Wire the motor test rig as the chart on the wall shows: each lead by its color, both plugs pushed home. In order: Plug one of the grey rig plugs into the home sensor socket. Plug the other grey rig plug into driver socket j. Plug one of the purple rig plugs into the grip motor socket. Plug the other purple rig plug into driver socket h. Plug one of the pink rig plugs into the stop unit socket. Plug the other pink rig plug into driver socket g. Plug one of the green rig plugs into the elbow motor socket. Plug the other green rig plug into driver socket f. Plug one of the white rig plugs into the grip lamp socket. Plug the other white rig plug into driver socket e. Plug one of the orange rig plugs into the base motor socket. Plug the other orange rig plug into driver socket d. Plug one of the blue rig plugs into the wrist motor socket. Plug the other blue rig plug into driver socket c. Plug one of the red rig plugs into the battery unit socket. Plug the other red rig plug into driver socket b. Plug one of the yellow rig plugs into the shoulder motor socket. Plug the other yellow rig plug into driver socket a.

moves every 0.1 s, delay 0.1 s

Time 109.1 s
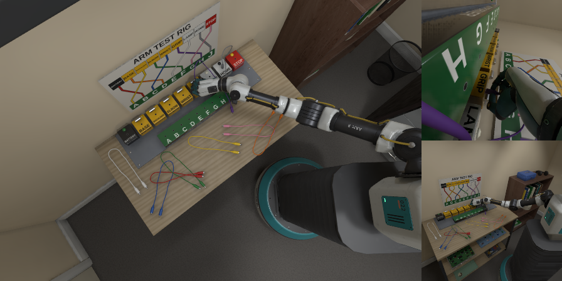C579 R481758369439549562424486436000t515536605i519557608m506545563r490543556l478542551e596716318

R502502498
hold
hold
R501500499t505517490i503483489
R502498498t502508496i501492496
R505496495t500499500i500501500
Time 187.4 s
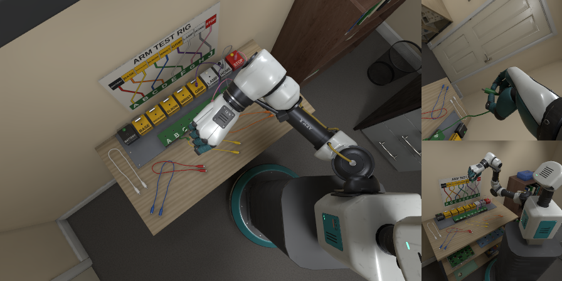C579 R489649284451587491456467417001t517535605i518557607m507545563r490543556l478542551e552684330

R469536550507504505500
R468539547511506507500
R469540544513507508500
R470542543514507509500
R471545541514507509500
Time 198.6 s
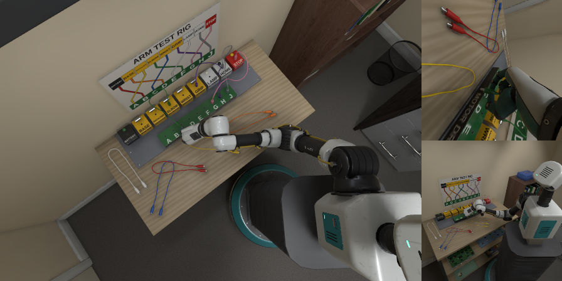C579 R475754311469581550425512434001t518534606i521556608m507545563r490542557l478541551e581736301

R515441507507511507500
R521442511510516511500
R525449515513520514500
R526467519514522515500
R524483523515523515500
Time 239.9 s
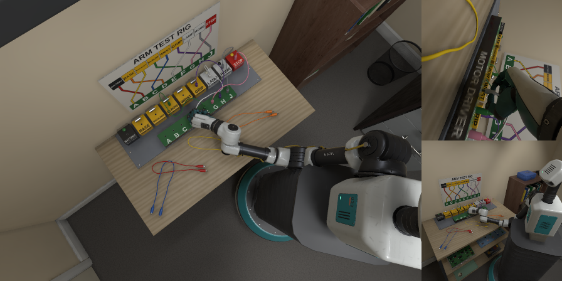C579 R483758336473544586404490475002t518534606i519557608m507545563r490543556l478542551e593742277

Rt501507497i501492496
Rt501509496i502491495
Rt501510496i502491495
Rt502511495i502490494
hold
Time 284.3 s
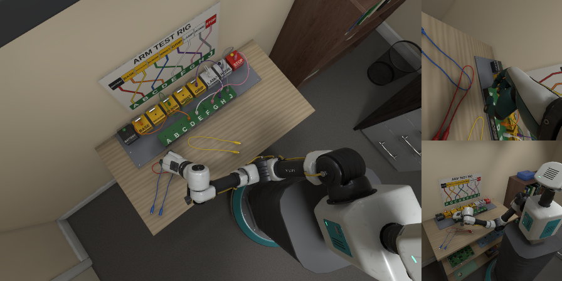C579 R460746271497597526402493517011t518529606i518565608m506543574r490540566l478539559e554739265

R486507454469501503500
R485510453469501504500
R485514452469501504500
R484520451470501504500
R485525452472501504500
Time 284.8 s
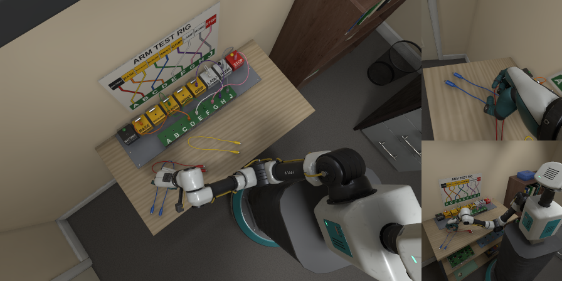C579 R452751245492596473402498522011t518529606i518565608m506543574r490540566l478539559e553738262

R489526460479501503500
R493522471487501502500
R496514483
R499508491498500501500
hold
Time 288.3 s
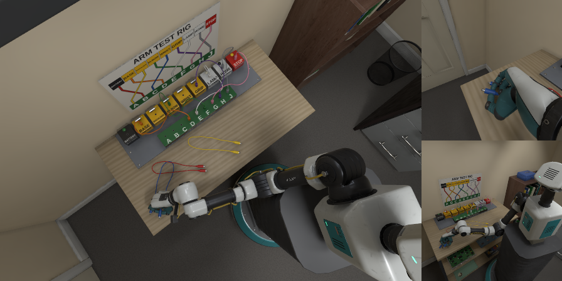C579 R446764222488585448403500523001t518534606i519557607m506543564r490541557l478541552e554738252

hold
hold
R500481500m500501500r499502499
R500463501
R499444502t500504498
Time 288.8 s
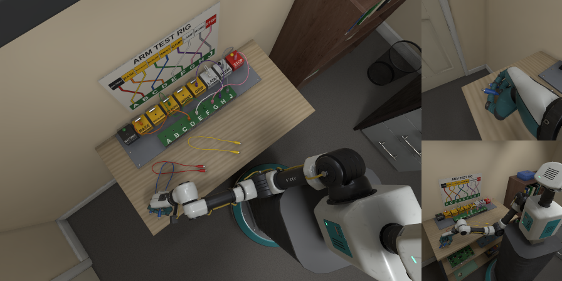C579 R445757222488585448403500523002t518534606i519557607m506545563r490543556l478542551e553738251

R500436503
R498428504
R497428505500499501500t500505498i501494497
R497429506499498504500t500506497i501493496
R497430508498496508500t501505498i501494497
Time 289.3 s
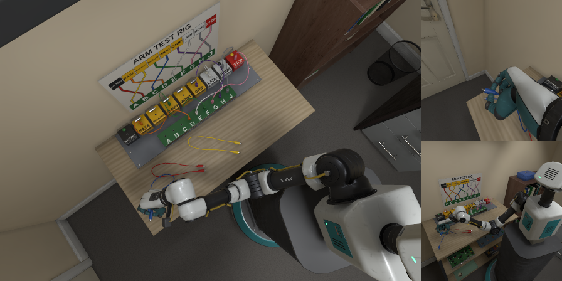C579 R444724225486584447402497522002t518534606i519557607m506545563r490543556l478542551e540730251

R496430510497494512500t501503499i501496498
R496431510496493515500
R496430510495493518500t500504498
R497431510495492519500
R497431510495492519500i500495498
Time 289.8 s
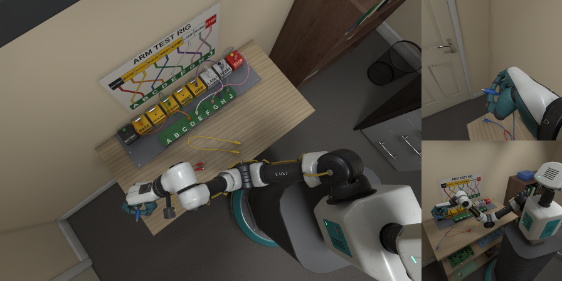C579 R441688230471574440405472511002t518534606i519557607m506545563r490543556l478542551e530722262

R498430510495492518500t500506497i500494497
R500430509495493516500t500504498i500495498
R501430509496494514500i501496498
R502431507497496510500
R506434506498498507500
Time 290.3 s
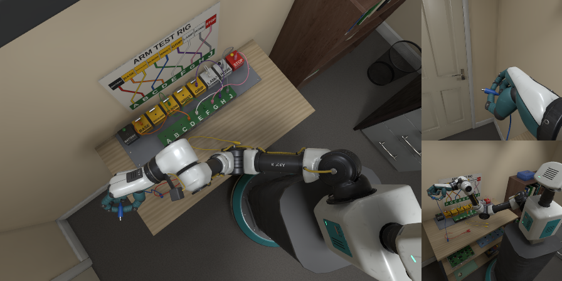C579 R439653235461561431414449504002t518534606i519557608m506545563r490543556l478542551e519707273

R516453508500498504500
R527477511502497501500
R533492511504495500500
R535495510506492500500t501506498i501494497
R535494507508489500500t500507497i501493496
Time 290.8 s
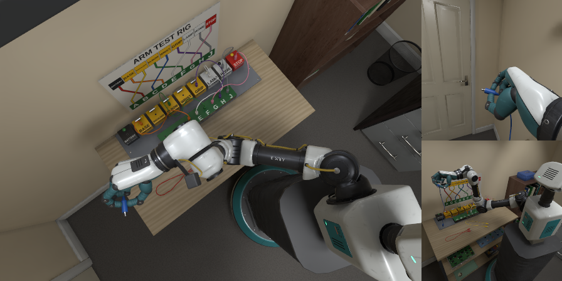C579 R452641240464563431416446495002t518534606i519557608m506545563r490543556l478542551e518699284

R535494505510487500500i501492495
R535494502511486500500t501509496i502491495
R536495501511485500500t501510495i502491495
R536495501512483500500
R536494501513482500500t501511495i501490495
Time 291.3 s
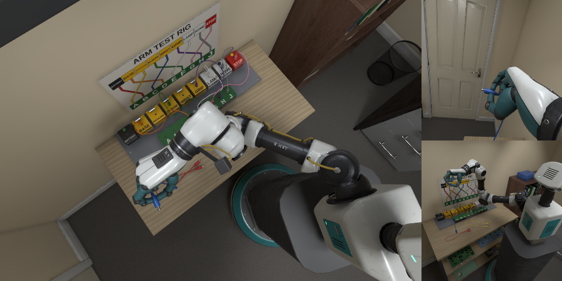C579 R470639242480575438421450465002t518534606i519556607m506545563r490543556l478542551e521690301

R535494500514482500500
R534494498514482501500
R528495498511485500500
R522496498508489500500
R513497499505494500500
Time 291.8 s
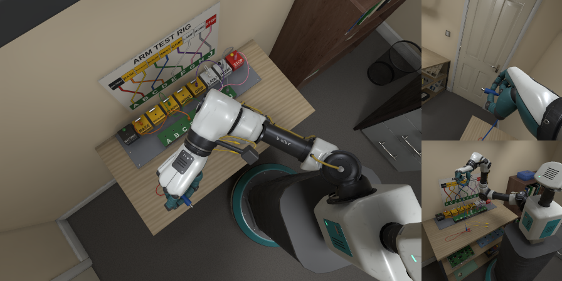C579 R485638242494587451434460436001t518535606i519556607m506545563r490543556l478542551e520682304

R508498500502497500500t501508496i502493496
R504498499t501505498i501496498m500500499
hold
hold
hold
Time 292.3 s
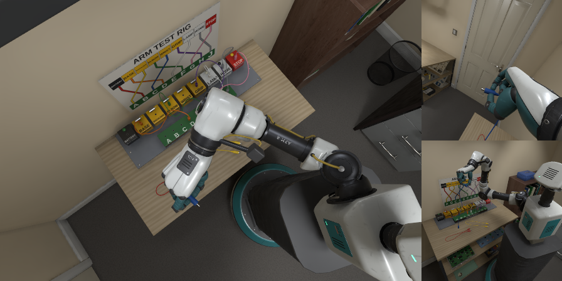C579 R487638242496588452436461434002t518534607i519557608m506545562r490543556l478542551e520681304

hold
hold
B501501498
B504503492
B508507481
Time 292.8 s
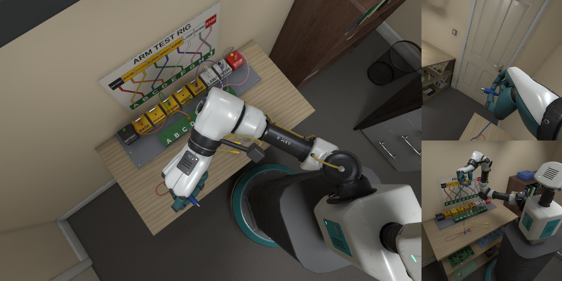C579 R487638243495588452435461434002t518534607i519557608m506545562r490543556l478542551e520681304

B513512468
B519516457
B524520447
B528523438
B530525432
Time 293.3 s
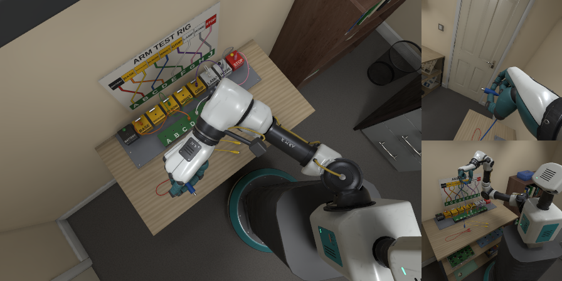C579 R485638251487588454426461446002t518534607i519557608m506545562r490543556l478542551e527681306

B533527426
B535528421
B536529419
B537529419
B536528421
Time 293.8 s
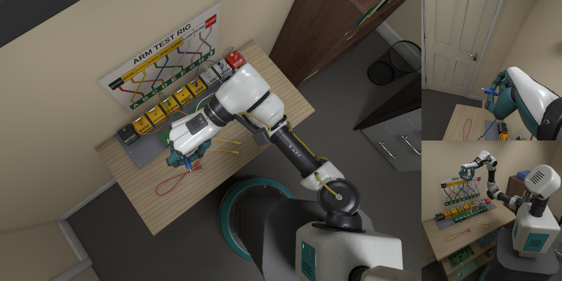C579 R484638267475588459413461469002t518534607i519557608m506545562r490543556l478542551e540681307

B534527423
B531526429
B528523436
B524520445
B521517454
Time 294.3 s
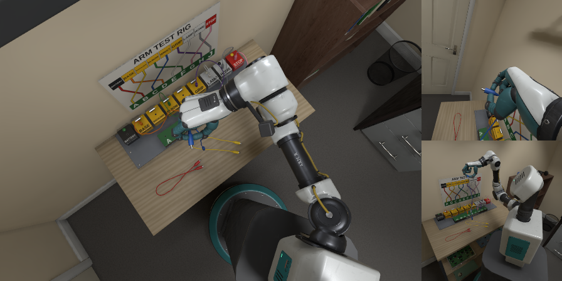C579 R487638280466588467408461492002t518534607i519557608m506545562r490543556l478542551e553681306

B515513465
B510509476
B505505488
hold
R501498498
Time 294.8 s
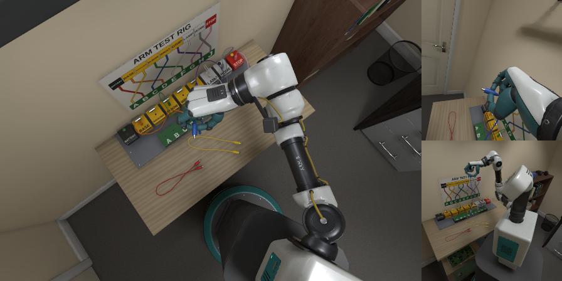C579 R488638284463588469408461499002t518534607i519557608m506545562r490543556l478542551e556681304

hold
hold
hold
hold
hold
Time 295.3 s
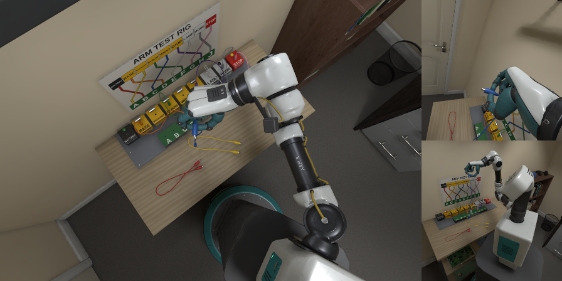C579 R488638284463588469408461498002t518534607i519557608m506545562r490543556l478542551e555681304

hold
R504499497501499499500
R507500494
R511500491502498498500
R513500490503497497500
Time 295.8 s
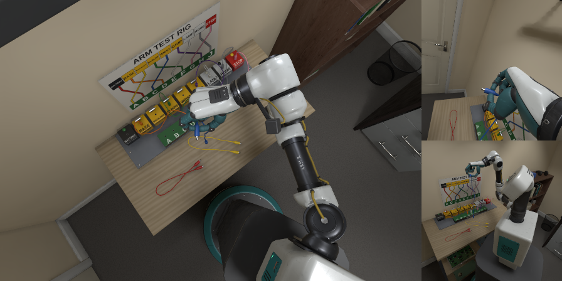C579 R491639283465589470407462497002t518534607i519557608m506545562r490543556l478542551e558680305

R513499489504496496500
R513500489504495496500
R513501489503495496500
R514501490503496496500
R514501491504496496500
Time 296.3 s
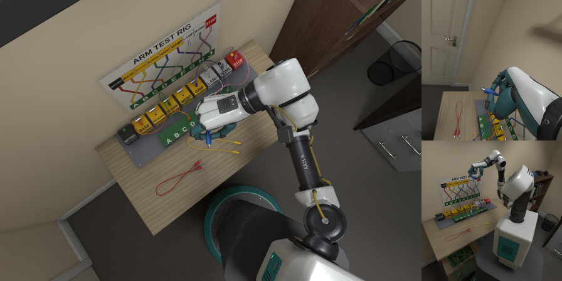C579 R498640278473593473406469488002t518534607i519557608m506545562r490543556l478542551e561677306

R514501491504495496500
R514501493504495496500
R515502497504495496500
R513503503503496496500
R508506510502497497500
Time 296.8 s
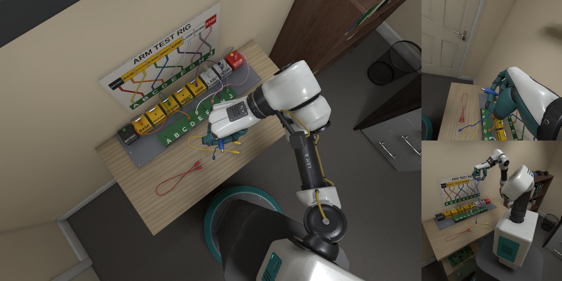C579 R505642277482596478405477478002t518534607i519557608m506545562r490543556l478542551e566675307

R498521521
R488537533
R481543541502500500500t500506497i501495498
R477541545506501501500t500507496i501494497m500500501
R475536545512501503500t500508495i501492496
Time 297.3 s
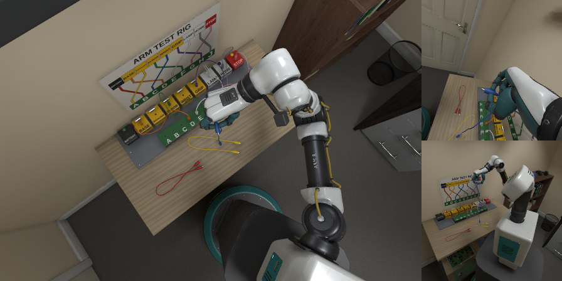C579 R500660295483597481405479476002t518534606i519557608m506545562r490543556l478542551e577682306

R474534546518502504500t501509495i501491495
R474532546523502505500t501510495i502490495
R475532545527503506500t501511494i502490494
R475534545529503506500
R475536544530503506500
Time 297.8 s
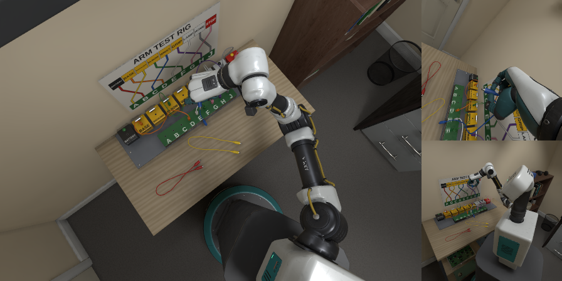C579 R487678320475595519406481472001t518535606i519556608m506545563r490543556l478542551e569695302

R475539544531503506500
R476541542531503507500
R478544539530503507500
R479548537530503507500
R481553534528503506500
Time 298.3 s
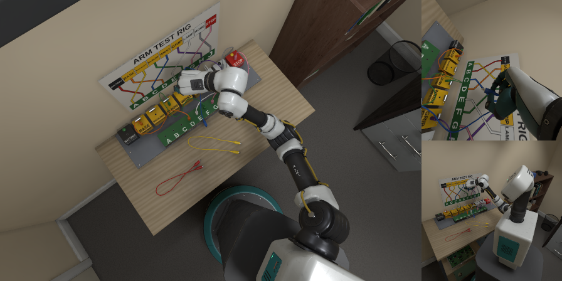C579 R475699344468571563406487468001t518535606i519556608m506545563r490543556l478542551e566714290

R483556530525503505500
R485560524521502504500
R488560518516501504500
R493550511510501503500
R496536505
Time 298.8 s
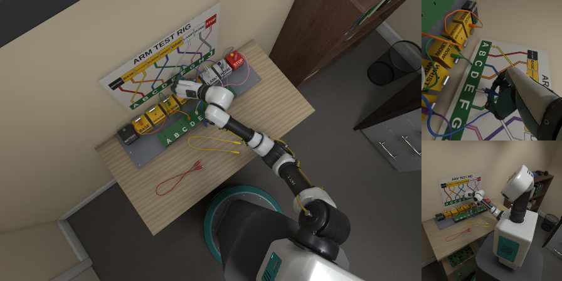C579 R468728357467546582406492467001t518535606i519556608m506545563r490543556l478542551e564728277

R497521501t501509496i502491496
R499510499t500506497i501494497m500500499
R500502499t500505498i501495498
hold
hold
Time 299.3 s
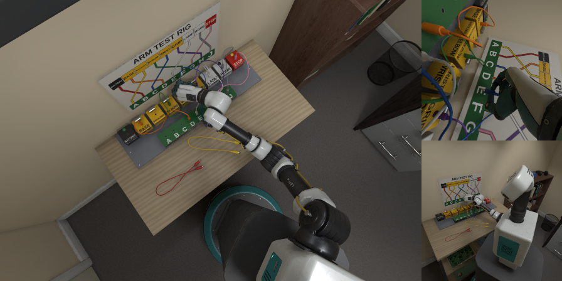C579 R468735358467545583406491467002t518534606i519557608m506545562r490543556l478542551e564730275

R500498498
hold
hold
hold
R497520499501499499500
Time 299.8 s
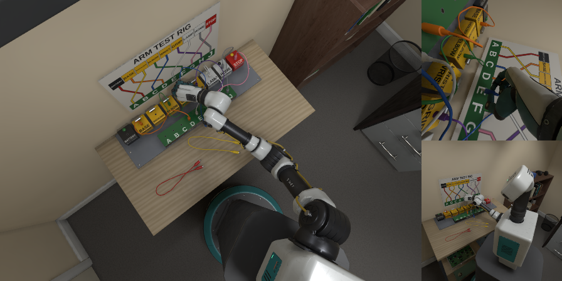C579 R467735358467545583406491467002t518534606i519557608m506545562r490543556l478542551e564730275

R494540499501498499500
R495543498t501506497m500500501
R498528498
R501518498t501505498
R501512498
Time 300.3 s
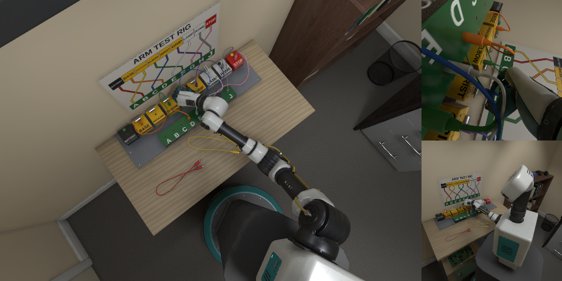C579 R466752358466544583406492465002t518534606i519557608m506545563r490543556l478542551e561732271

R501507499t500506498
R500504499
R500504499
R500503498
R501502498t501506497i501494497
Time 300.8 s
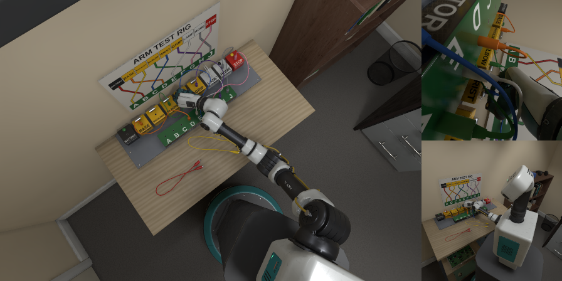C579 R466755358466544583406492465002t517534607i519557608m506545563r490543556l478542551e560732270

Rt501507496i501493496
Rt501509496i501492496
Rt502510495i502491495
Rt502511495i502490495
Rt502512494i502489493
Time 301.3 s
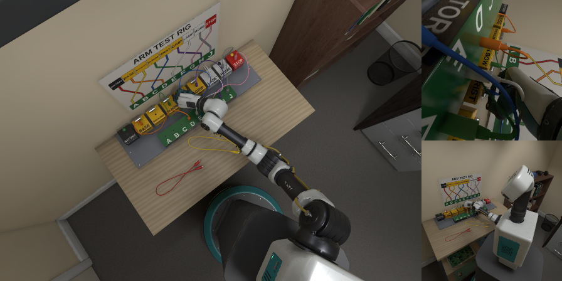C579 R466755358466544583406492465001t517535606i520557608m506545563r490543556l478542551e560732270

R501500499
R501501498t503517490i501484490
R503502497499500502500t503520487i500481487
R503504497499500503500
R503506497498500504500t505521487i503480486
